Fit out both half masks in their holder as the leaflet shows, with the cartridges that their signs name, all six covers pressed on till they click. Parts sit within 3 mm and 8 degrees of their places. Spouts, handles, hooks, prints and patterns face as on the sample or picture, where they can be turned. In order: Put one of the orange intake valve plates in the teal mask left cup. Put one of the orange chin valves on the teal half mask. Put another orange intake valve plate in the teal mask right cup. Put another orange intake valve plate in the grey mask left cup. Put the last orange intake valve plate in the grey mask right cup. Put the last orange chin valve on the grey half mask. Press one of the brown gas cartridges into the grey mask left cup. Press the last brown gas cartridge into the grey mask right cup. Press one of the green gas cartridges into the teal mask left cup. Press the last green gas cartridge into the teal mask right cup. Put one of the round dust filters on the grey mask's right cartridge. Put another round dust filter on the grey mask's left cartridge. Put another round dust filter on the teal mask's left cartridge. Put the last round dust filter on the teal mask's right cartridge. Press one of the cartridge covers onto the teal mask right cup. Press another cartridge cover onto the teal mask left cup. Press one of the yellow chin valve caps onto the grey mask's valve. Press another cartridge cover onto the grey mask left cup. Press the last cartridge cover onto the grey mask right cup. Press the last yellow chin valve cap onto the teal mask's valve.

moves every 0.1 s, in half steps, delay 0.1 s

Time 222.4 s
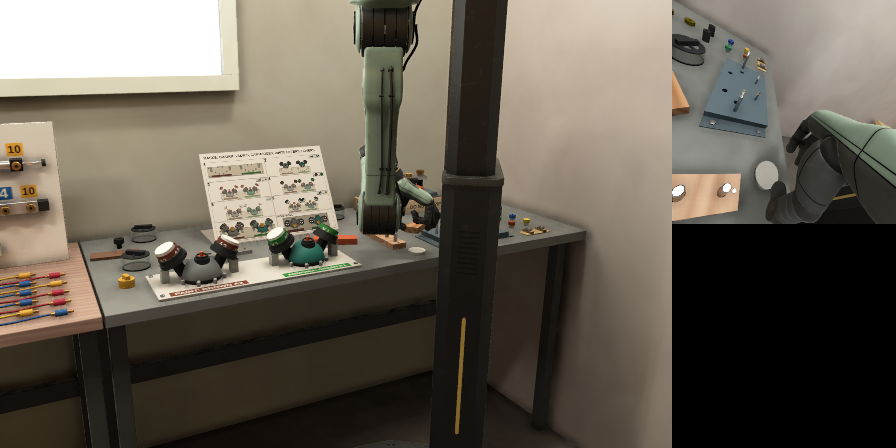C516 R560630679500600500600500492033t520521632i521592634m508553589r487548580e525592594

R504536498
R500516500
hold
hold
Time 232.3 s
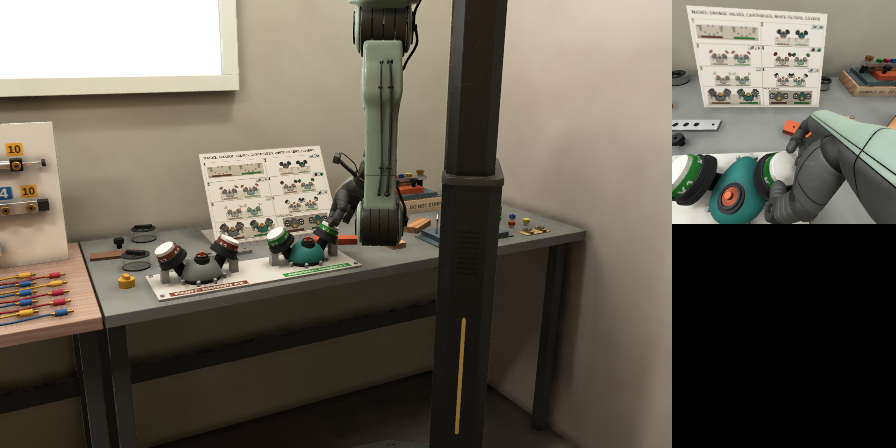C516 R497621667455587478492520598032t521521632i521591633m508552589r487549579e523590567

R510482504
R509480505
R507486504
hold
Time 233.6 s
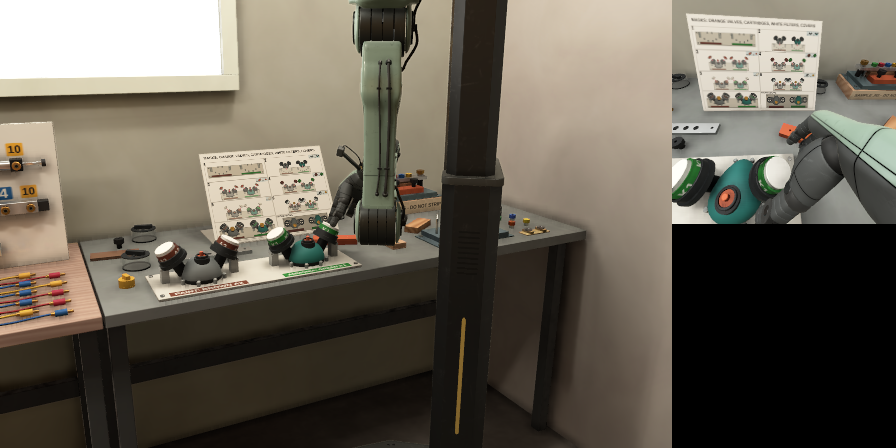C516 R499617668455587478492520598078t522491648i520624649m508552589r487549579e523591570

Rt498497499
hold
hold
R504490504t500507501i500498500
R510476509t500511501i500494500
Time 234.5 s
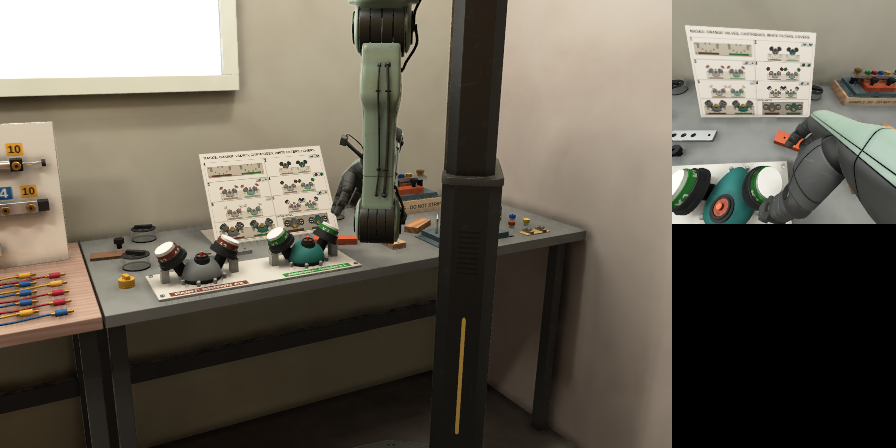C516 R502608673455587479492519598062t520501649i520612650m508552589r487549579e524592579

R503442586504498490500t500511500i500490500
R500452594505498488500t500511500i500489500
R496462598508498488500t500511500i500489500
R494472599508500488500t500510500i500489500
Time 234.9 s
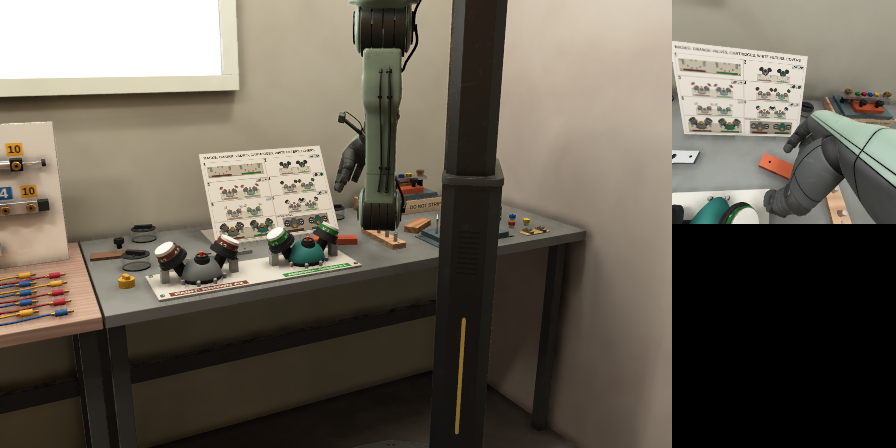C516 R504595691462591481493517598042t520515648i520599650m508552589r487549579e526591603

R494480602508500485500t500509500i500489500
R494486602508500485500t499509500i500489500
R493492604509500487500t500509500i501490500
R496498604509500487500t500507500i500496500
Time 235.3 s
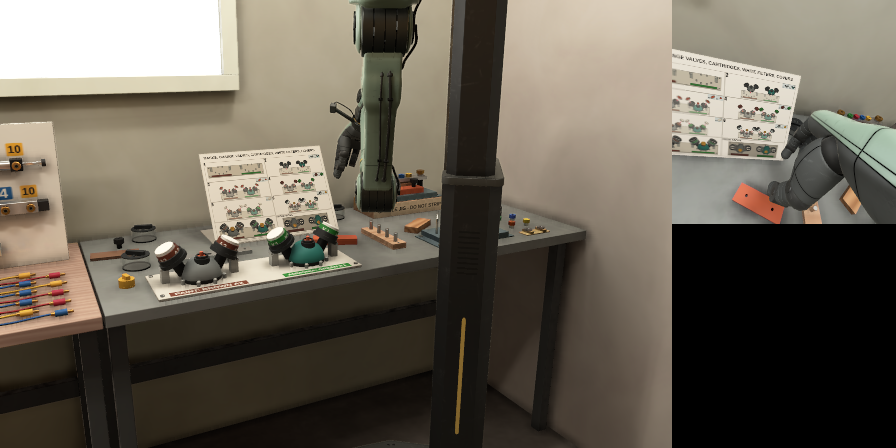C516 R503590714472595485493513599023t519527649i520585650m508552589r487549579e525585624

R496504604511500485500t500503500i500496500
R494510602511500485500t500498500i500499500
R494516602509500487500t501502499i501495499m500500499r500500499
R496522601509500487500t500501500i500499500m499500500r500500501
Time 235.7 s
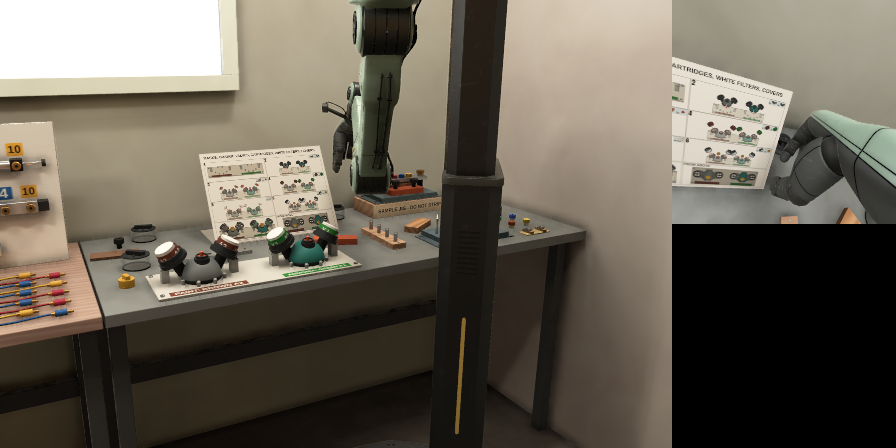C516 R502590735480598490494509599014t519533649i520580650m508552589r487549579e522577640

R497530596511500485500t500501500i500499500r500500501
R495538592511500485500t500504499i500497499m500500499r500500499
R495548584509498487500t501508498i501492498m500500496r500500496
R496558577508498488500t500499500i500501500m500500501r500499500
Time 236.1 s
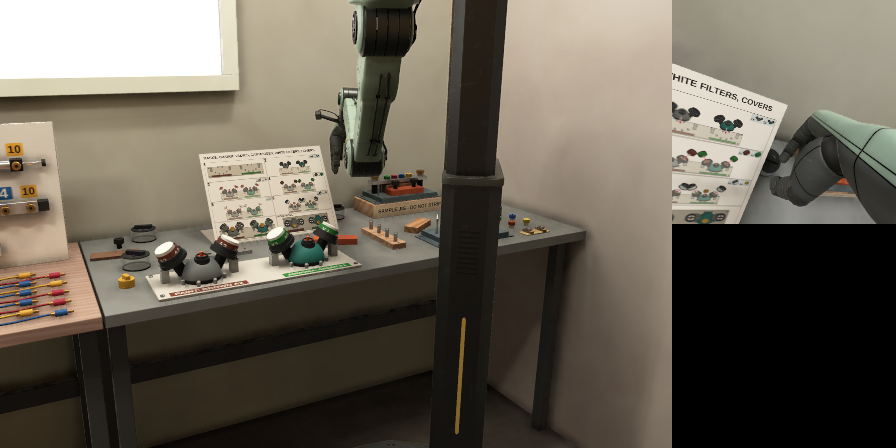C516 R501597760492600495494505600012t520534648i521577650m508552589r486549580e519568652

R496570564508500491500t500500501i500501500m500500501r500500501
R499578552508500494500t500503500i500497500m500500498r500501498
R499580534505500497500t500506499r500500496
R500574518t499497501i499504501m500500502r500500502
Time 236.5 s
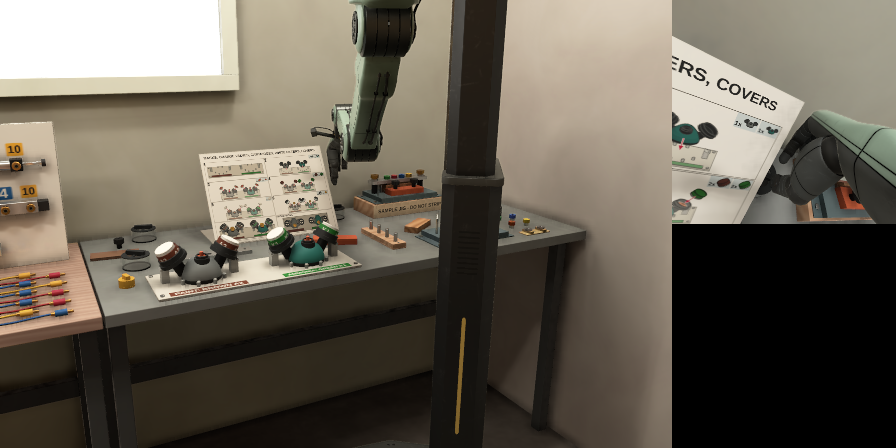C516 R501611775499600498493502600008t520537648i521575649m508552588r486549578e517560661

R500558508504500498500m500500503
R501540501
R501524499t500498500m500500501
hold
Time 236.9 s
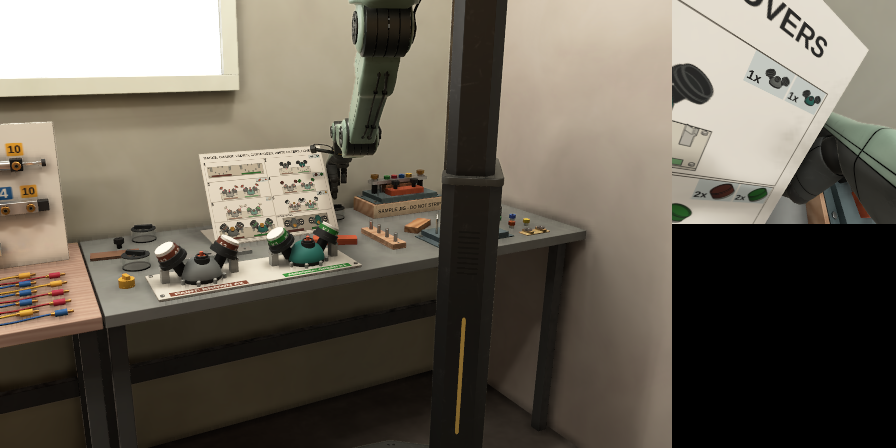C516 R501623778500600499493501600011t519535649i521578650m508552589r486549580e517557663

hold
hold
R500490497
R500474494
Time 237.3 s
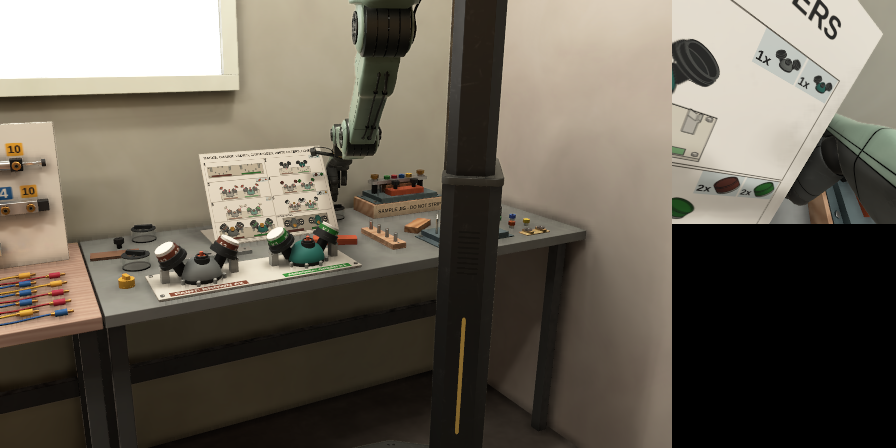C516 R501624778500600500493500600012t519534649i520578650m508552589r486549580e517558663

R499456486
R500442476
R501436463
R500434455
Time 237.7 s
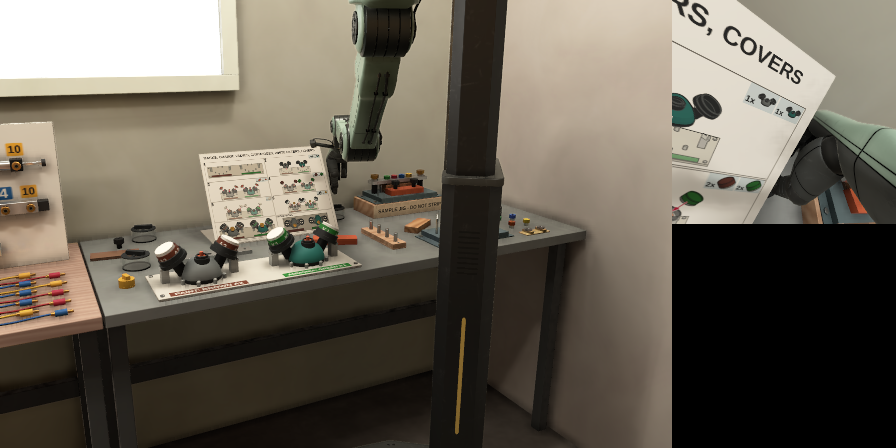C516 R501615775500600501493499600012t519534649i520578650m508552589r486549580e517562659

R500432446497498500500
R499432438497496500500
R497434428
R496438421497498500500
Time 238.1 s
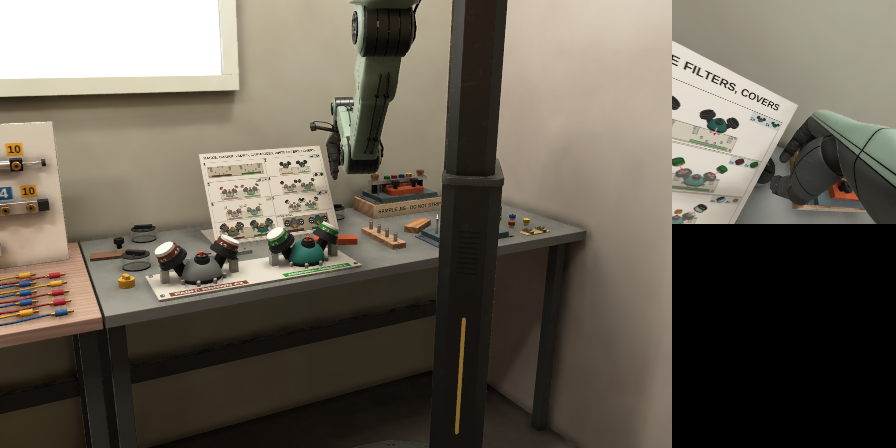C516 R501600763500600501492499600012t519534649i520578650m508552589r486549580e517569651

R491446414497498500500
R484456410497496500500
R478478419
R474502433
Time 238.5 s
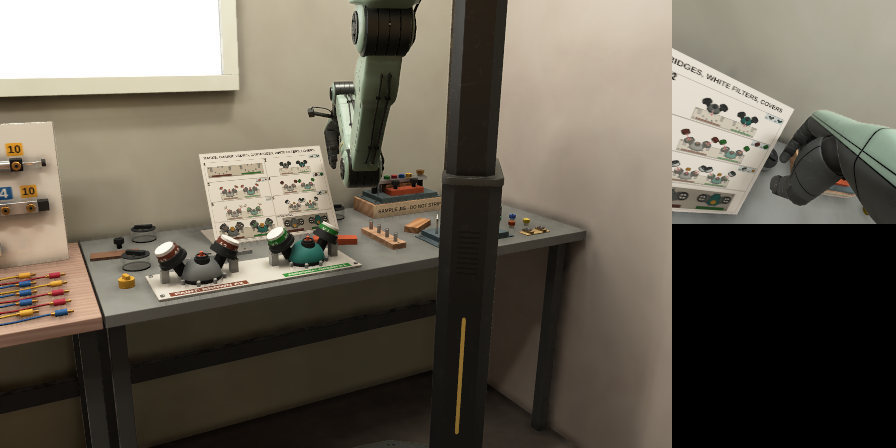C516 R499588745500600501490499599012t519534649i520578650m508552589r486549580e517576642

R471526461
R468544488
R473540506497498500500
R481522512
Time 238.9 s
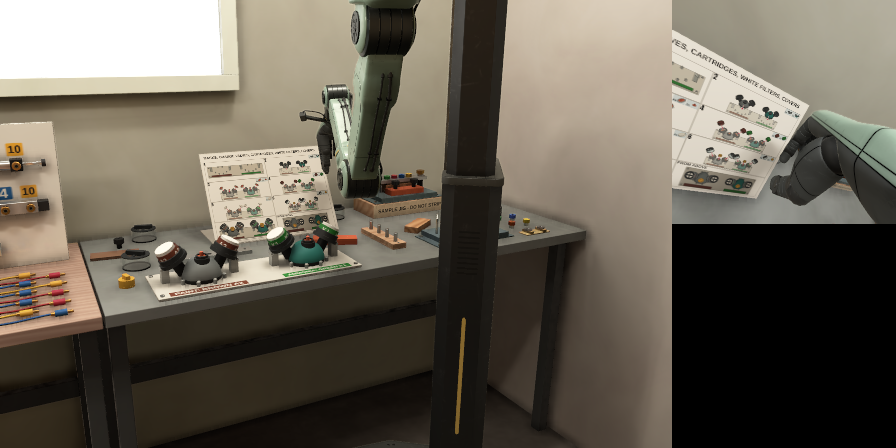C516 R492592735500600500489500599012t519534649i520578650m508552589r486549580e515580634

R489506512
hold
hold
hold
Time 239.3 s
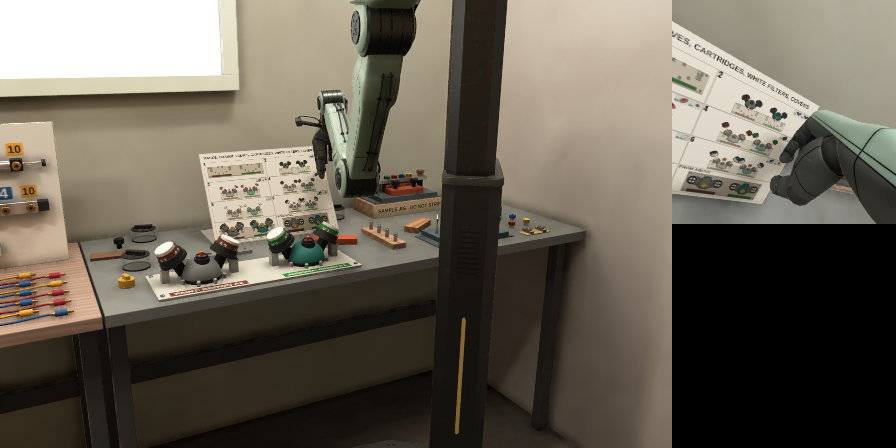C516 R490595737500600499488501599012t519534649i520578650m508552589r486549580e514580635

B501500498
B502500493
B504500485
B506500477
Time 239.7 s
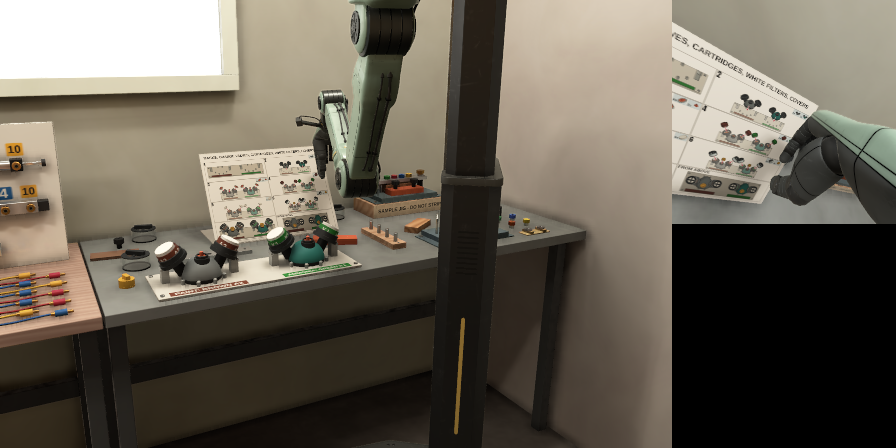C516 R491595738500600500489500599012t519534649i520578650m508552589r486549580e514580635

R502500501 B508500470
B510500463
B512500457
B513499452
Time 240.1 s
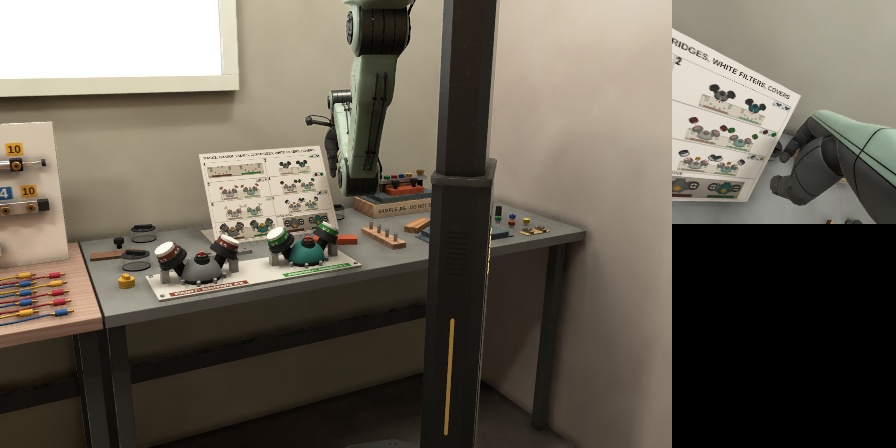C516 R501595743500600500498500600012t519534649i520578650m508552589r486549580e516580638

B514499447
R503500499 B515499443
B517499440
B518499437
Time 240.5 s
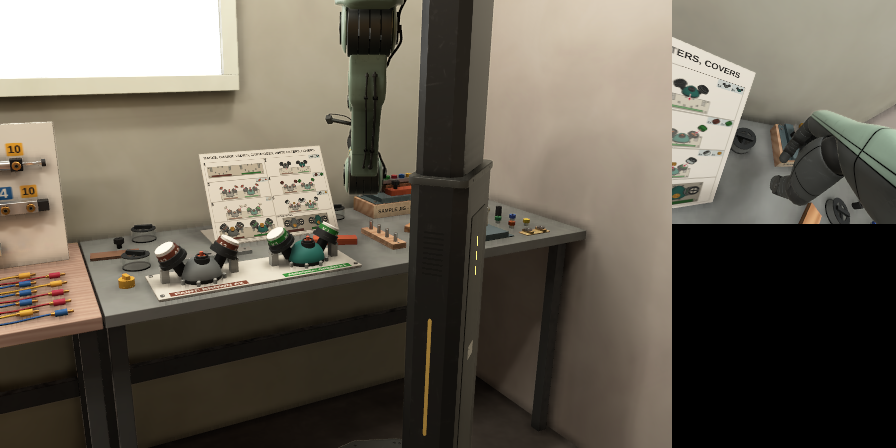C516 R522595749500600500514500599012t519534649i520578650m508552589r486549580e519580644

B518499435
R500500500500502500500 B518499434
B518499434
R500500500 B517499435
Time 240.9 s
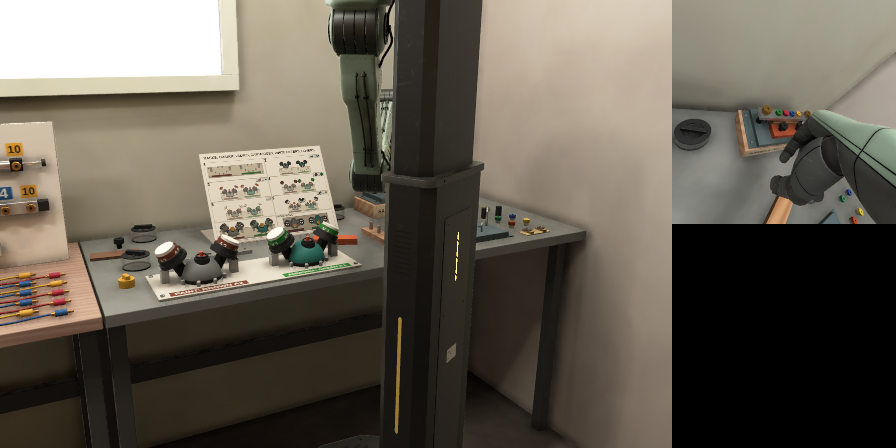C516 R548595753499600500534501594012t519534649i520578650m508552589r486549580e524580650

B517499436
B517499438
B516499442
B515499446
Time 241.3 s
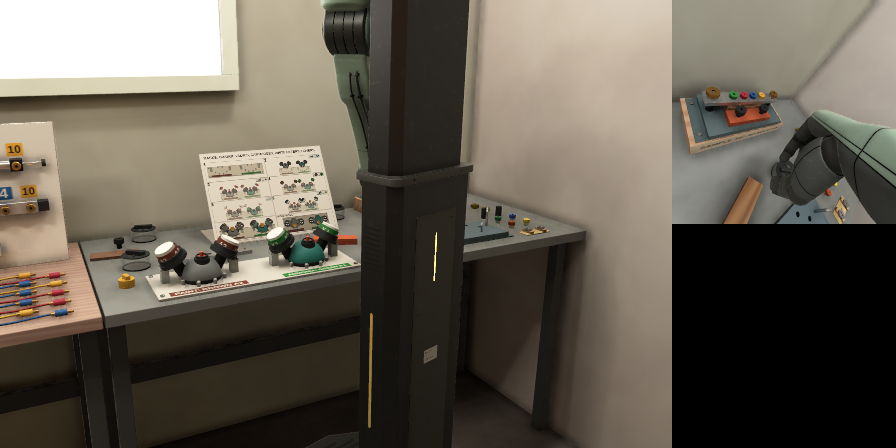C516 R575595751499600500552501585012t519534649i520578650m508552589r486549580e531580655

B514499450
B513499455
B511499461
R498500500 B509499468
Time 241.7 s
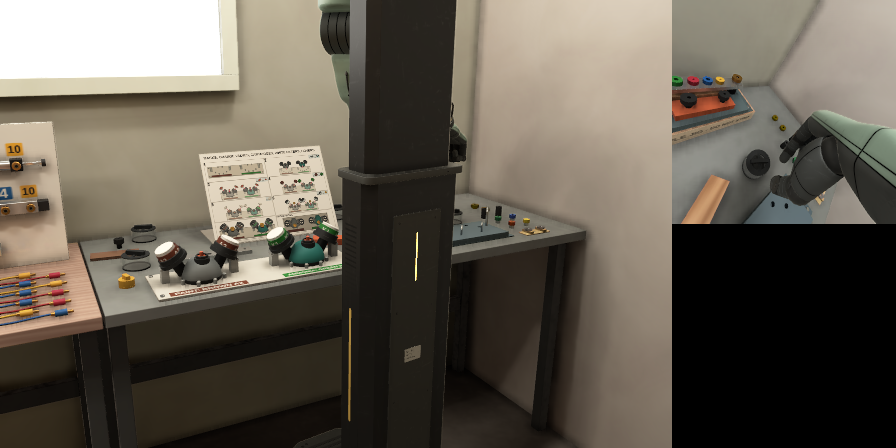C516 R595595746499600500565501576012t519534649i520578650m508552589r486549580e537580658

B507499475
B505500482
R498500500 B503500488
R498500500500498500500
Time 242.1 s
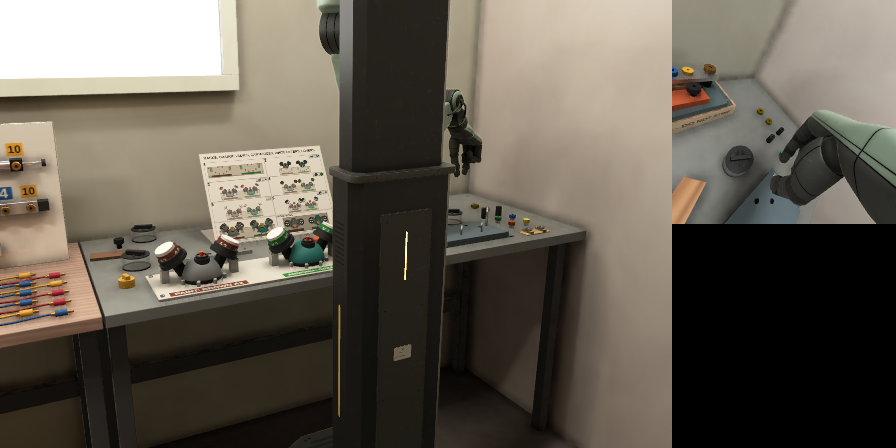C516 R605595742499600500571501570012t519534649i520578650m508552589r486549580e540580659

hold
R500498500
hold
hold
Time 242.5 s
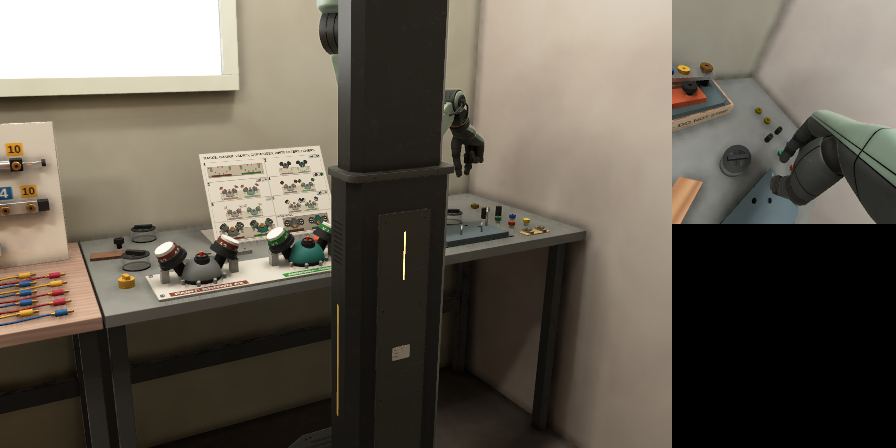C516 R606595742499600500571501570012t519534649i520578650m508552589r486549580e540580660

hold
E508500
E530500
E562500
E595500
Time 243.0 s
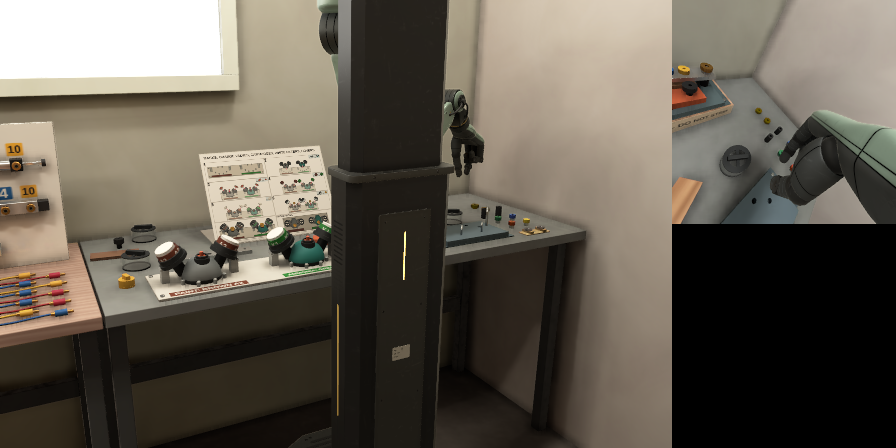C516 R606595742499600500571501570012t519534649i520578650m508552589r486549580e540580660

E620500
E631500
E627500
E608500
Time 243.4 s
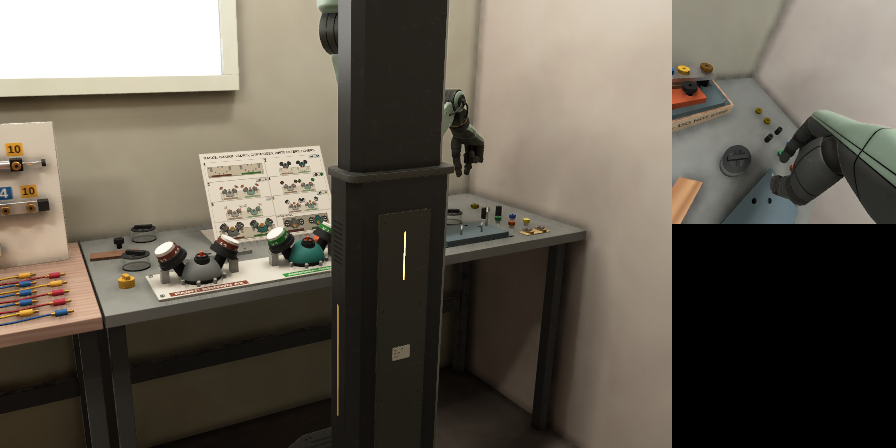C516 R606595742499600500571501570012t519534649i520578650m508552589r486549580e540580660

E576500
hold
hold
hold
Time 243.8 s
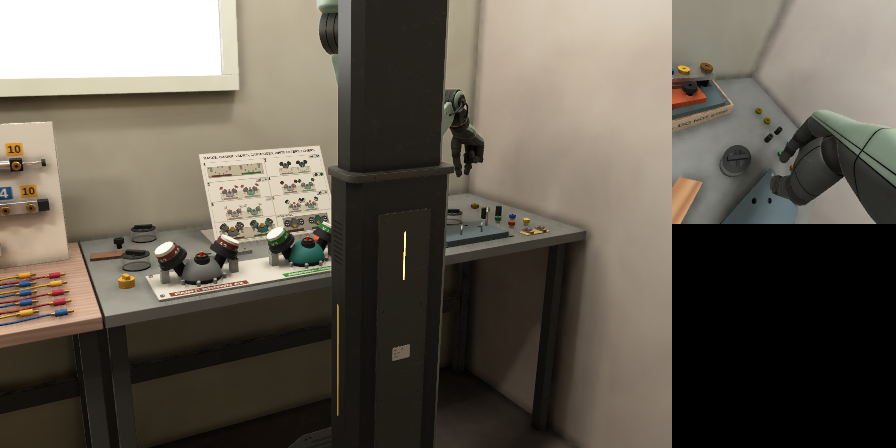C516 R606595742499600500571501570012t519534649i520578650m508552589r486549580e540580660

hold
hold
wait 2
R499498504
R498498511500498500500
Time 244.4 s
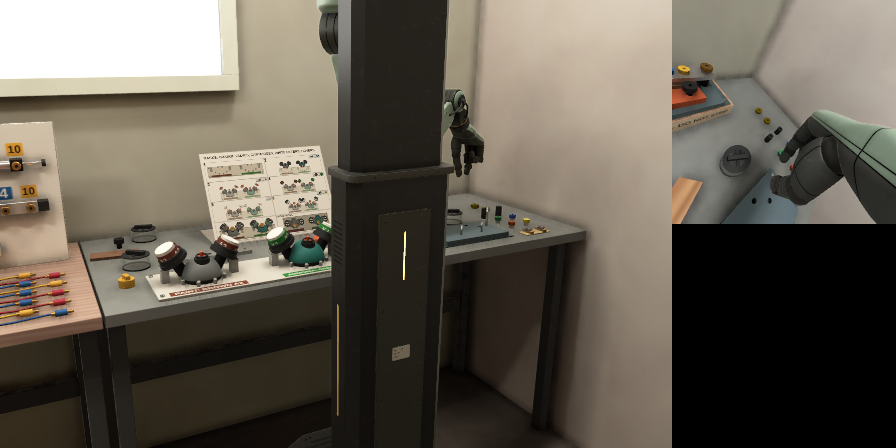C516 R606595742499600500571501570012t519534649i520578650m508552589r486549580e540580660

R497512521500492500500
R494530530500486500500
R495540533501476499500
R493544534501470499500
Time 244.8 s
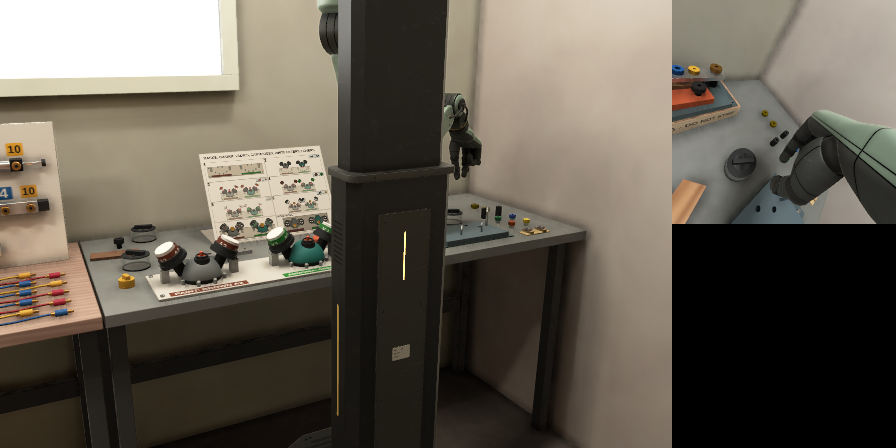C516 R605598746499600500567501574012t519534649i520578650m508552589r486549580e540579661

R495546533501466499500
R493546534501464499500
R493546534503464500500
R495548533501466501500
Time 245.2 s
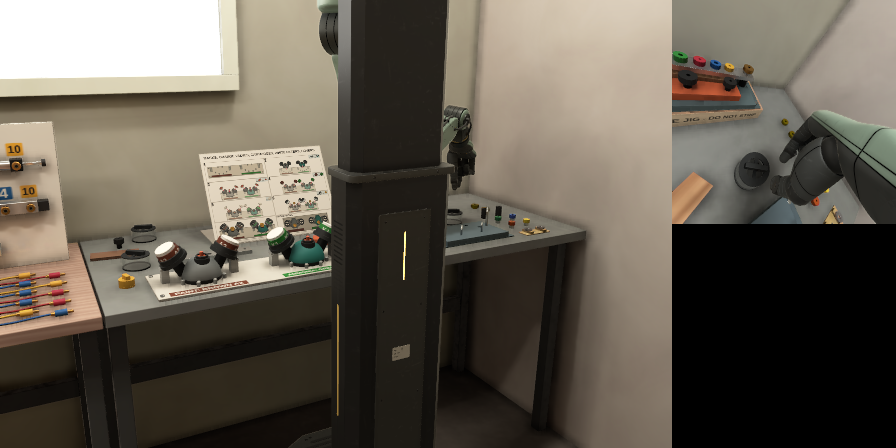C516 R604609754500600499546501589012t519534649i520578650m508552589r486549580e542578662

R496550529500470500500
R495550523501478499500
R498542514503488500500
R500530506
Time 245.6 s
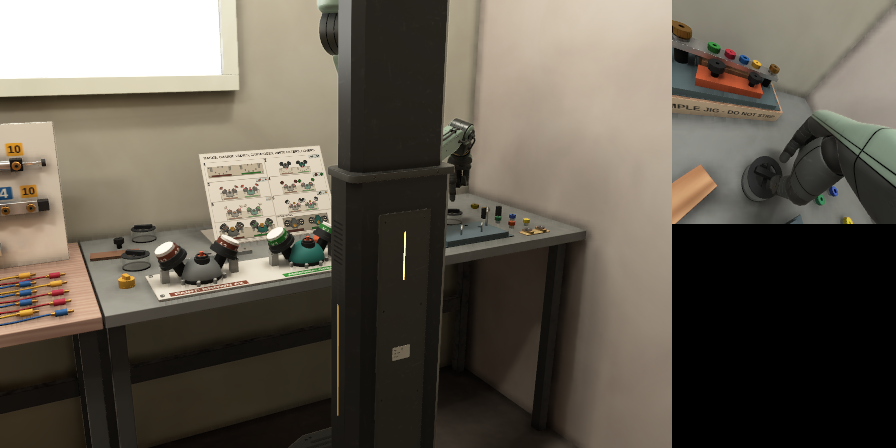C516 R602621761500600499524501597012t519534649i520578650m508552589r486549580e545575665

R500516500
hold
hold
hold
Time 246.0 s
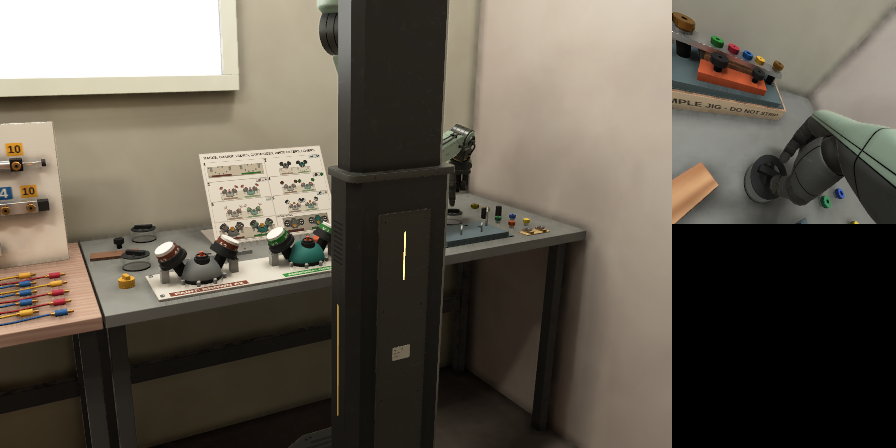C516 R602624761500600500524500597012t519534649i520578650m508552589r486549580e545575665

R501510501
R501520501
R500526500501498499500
R500526500t500502500i500499500
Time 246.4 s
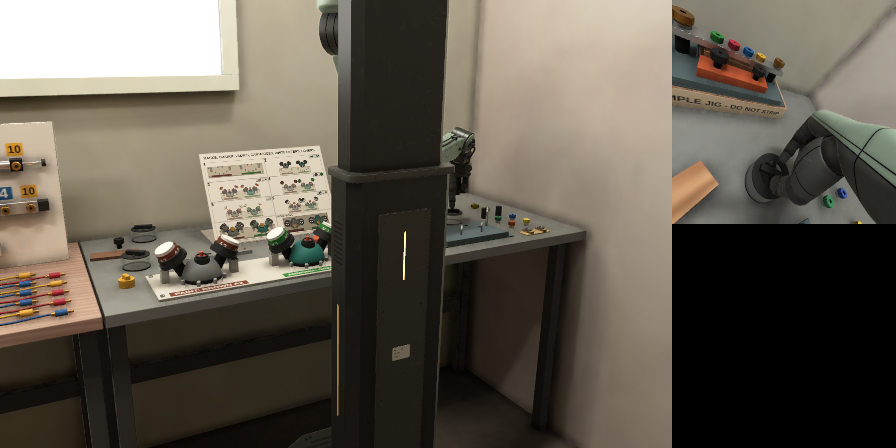C516 R603627762500600500523500597012t519534649i520578650m508552589r486549580e545575665

R500520500t500505500i500496500
R500512500
R500508500t500505500i500496500
Rt500504500i500496500
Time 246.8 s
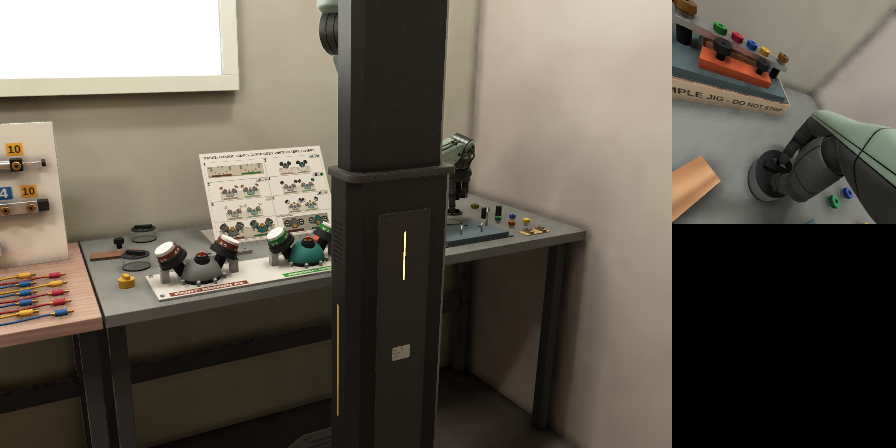C516 R603631762500600501523499597006t519538649i521575650m508552589r486549580e545575665

Rt500504500i500496500
Rt500504500i500495500
Rt500499500i500495500
Ri500495500
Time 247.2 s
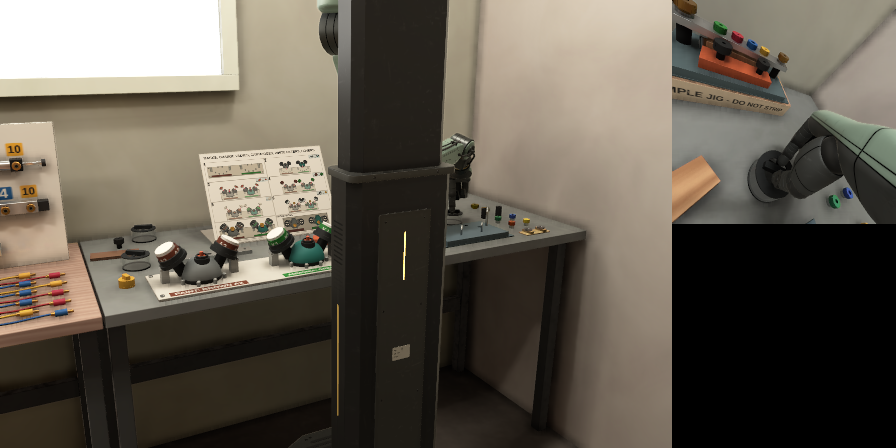C516 R603631762500600501523499597001t519541649i521571650m508552589r486549580e545575665

R499498499i501494500
R499490499t500503499i500498499
R500478500t501508498i501496498m500500499r500500498
R500468500t501512497i501493497m500500496r500500496
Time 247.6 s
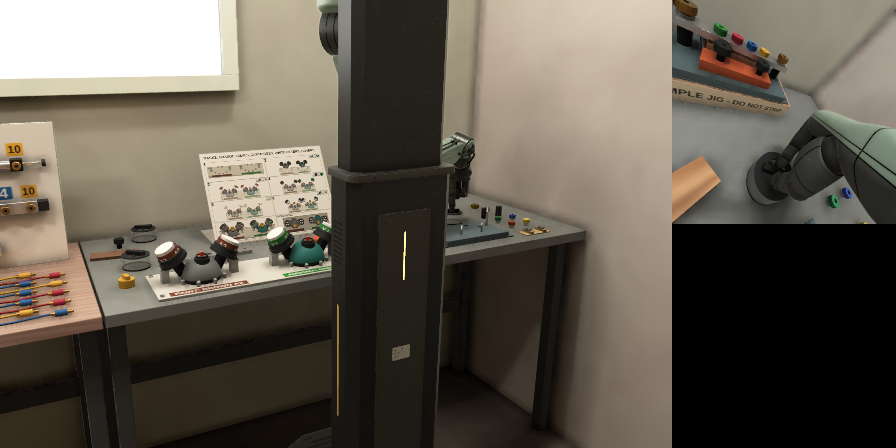C516 R603630761500600501523499597001t519539649i522567651m508552589r486549580e545575665

R500466500
R500470500t501509498m500500496r500500496
R500482500t501508498m500500496r500500497
Rm500500496r500500497
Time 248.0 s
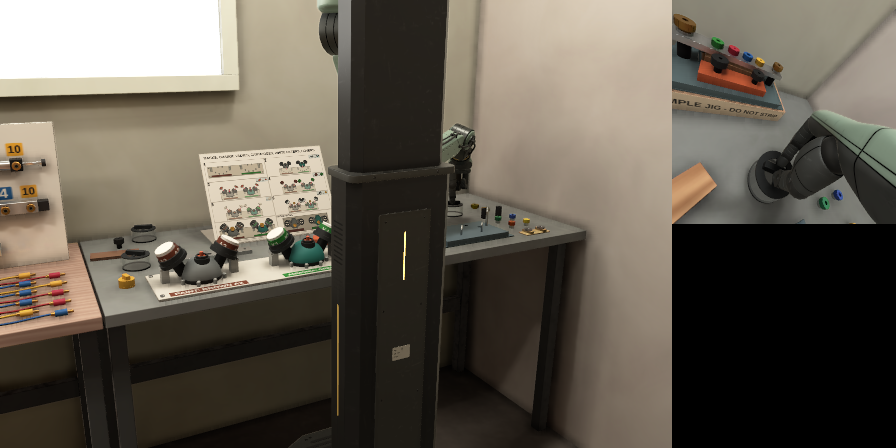C516 R603623761500600501523499597000t519542648i522568650m508552585r486549575e545575665

Rm500500496r500501497
hold
R500498500m500500496r500501497
R497488494
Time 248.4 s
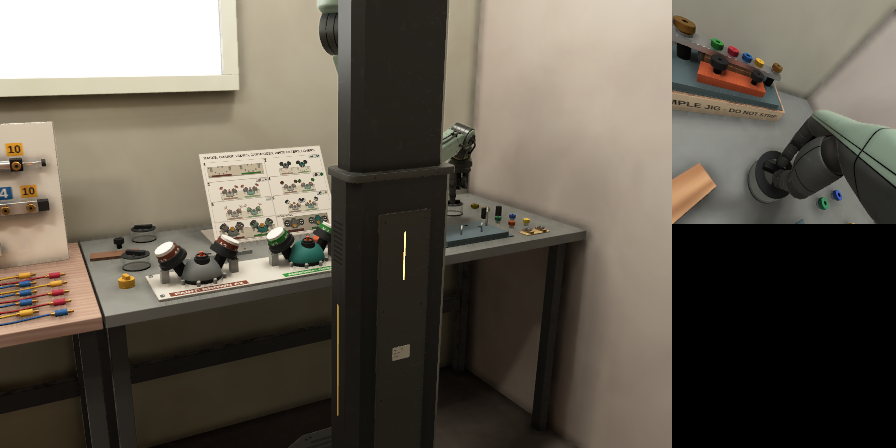C516 R603623761500600501523499597000t519542649i522568650m508552580r486550572e545575665

R492478488i502491497m500501497r500501497
R482466473499502501500
R472456456500502503500
R462452438500504506500m500501499r500501499
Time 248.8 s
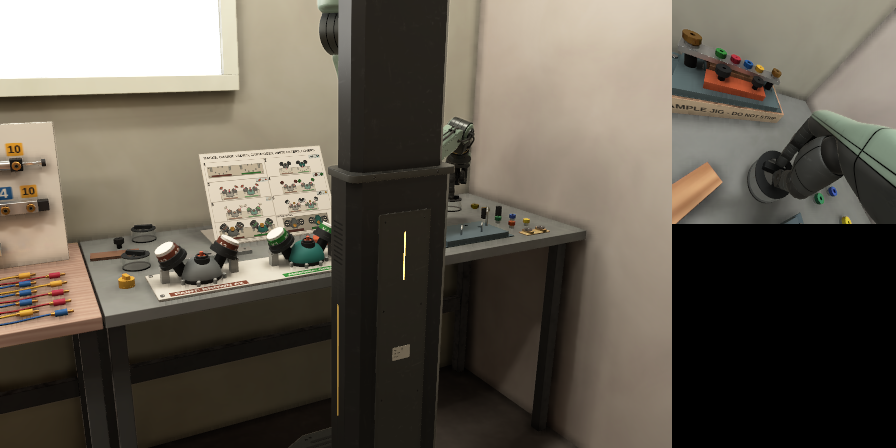C516 R600617757500600501524499597000t519542649i522568650m508553577r486551568e544577663

R453450427502506510500
R448458420502506510500
R445470415502506510500
R443482411502506513500
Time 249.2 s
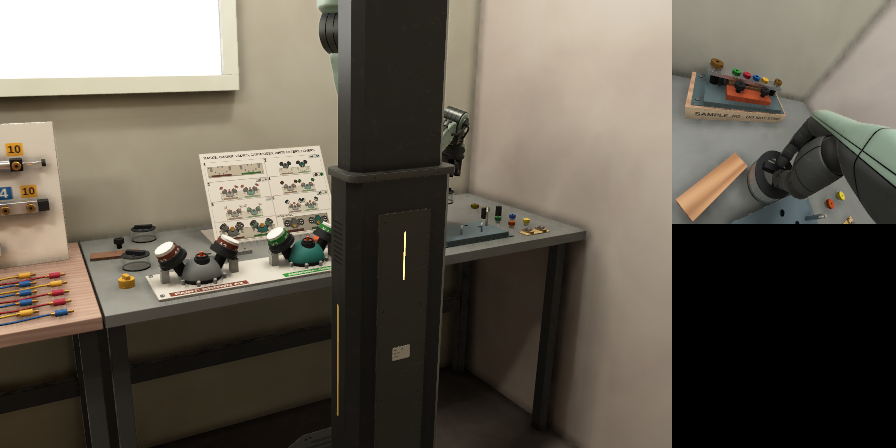C516 R589607741495600503528498596000t519542649i522568650m508554576r486552568e536584652

R442492409502506513500
R440500408501506511500
R442504409501504511500
R448504418500504508500
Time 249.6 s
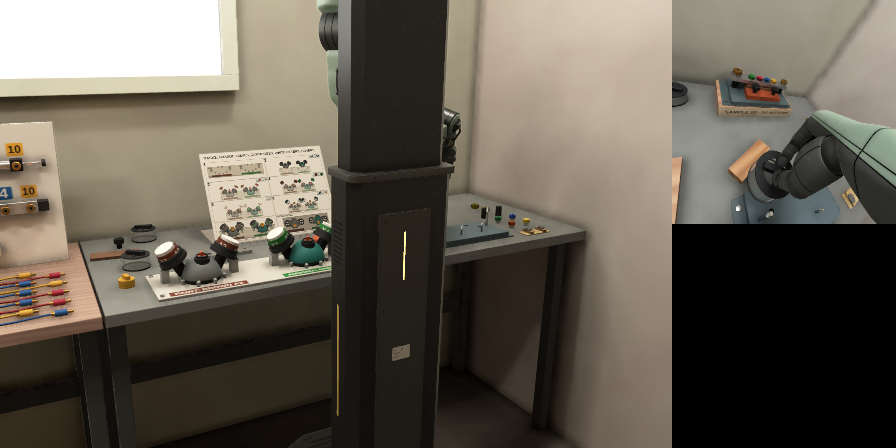C516 R578605723488599506532498595000t519542649i522568650m508554576r486552568e525590637

R456502430
R469496451
R482492470
R492494488
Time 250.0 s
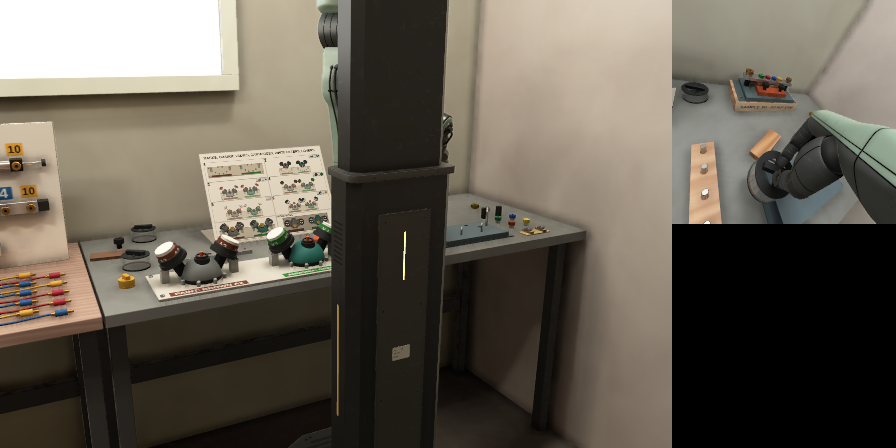C516 R568604707486599507535498594000t519542649i522568650m508554576r486552568e513592626

hold
hold
R500500500500500503500
hold
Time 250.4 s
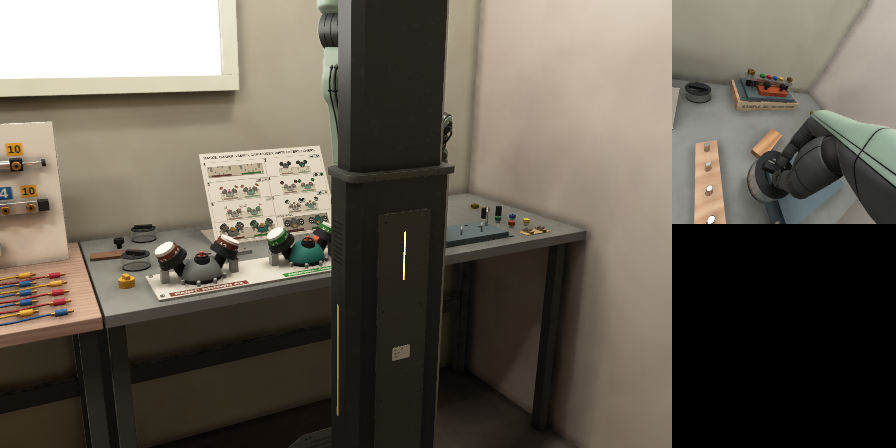C516 R567604706485599507534499594000t519542649i522568650m508554576r486552568e513592625

hold
B500500501
B500500509
B500500523
R497500500 B500500535
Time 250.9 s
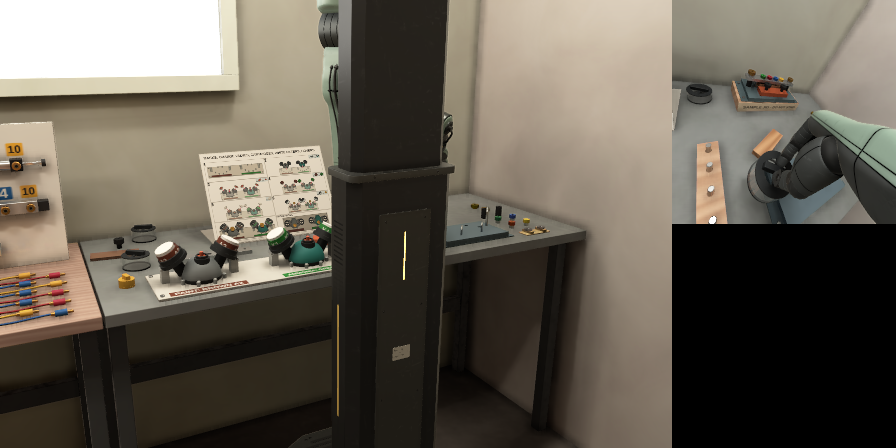C516 R566604707484598507533499594000t519542649i522568650m508554576r486552568e513592626

B500500536
Rt502508498 B500500527
B500500512
R503500500 B498500506
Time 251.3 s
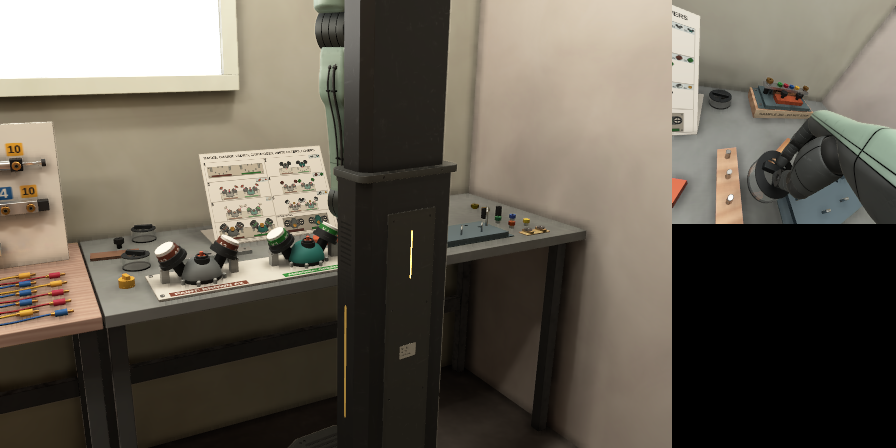C516 R556604711483599505524499597000t519542649i522568650m508554576r486552568e511592625

B496500511
B493500521
R499498498 B491500530
B489500538
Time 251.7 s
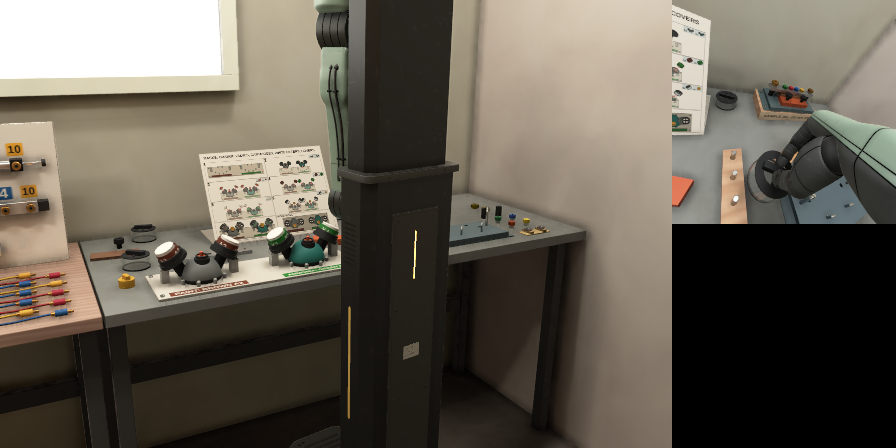C516 R553604711483598504520499598000t520542649i522568650m508554576r486552568e511592623

B486499545
B484499550
R499500498 B483499554
B482499558
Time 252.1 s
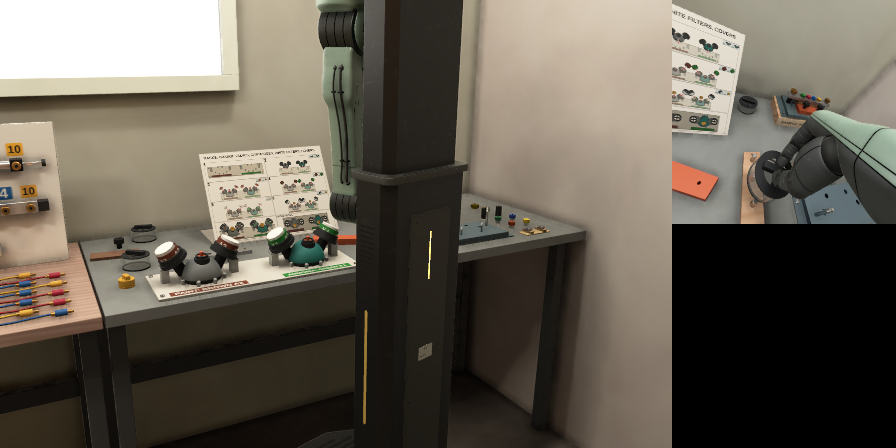C516 R541604710483598502507499600000t520542649i522568650m508554576r486552568e512592617

B481499562
B480499564
B480499565
B480499564
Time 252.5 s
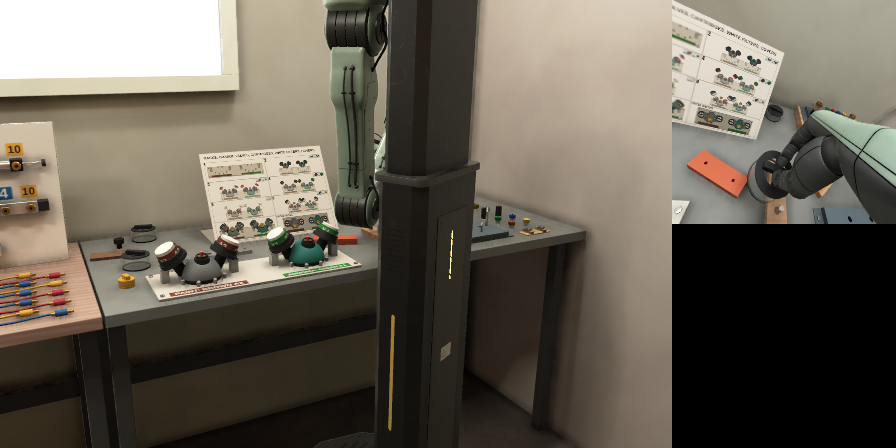C516 R526604706483599499488499599000t520542649i522568650m508554576r486552568e514592609

B481499562
B481499560
B483499555
B484499550
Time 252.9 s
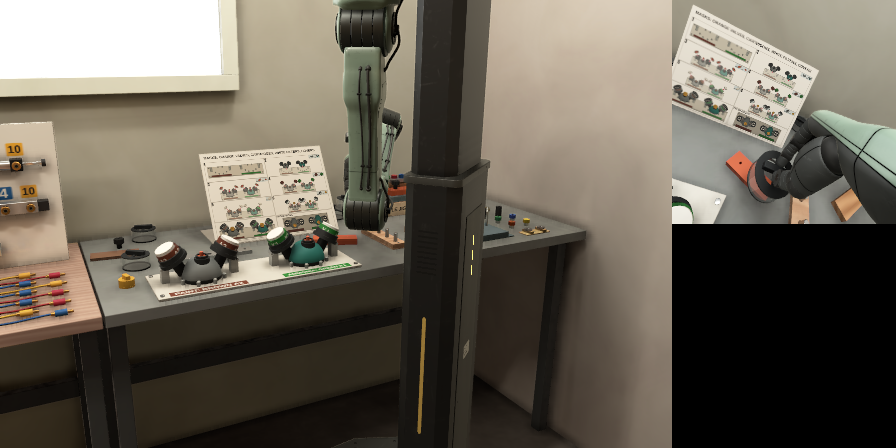C516 R513604700483598496471499596000t520542649i522568650m508554576r486552568e519592602

B486499545
B488499538
B491499530
B493499522
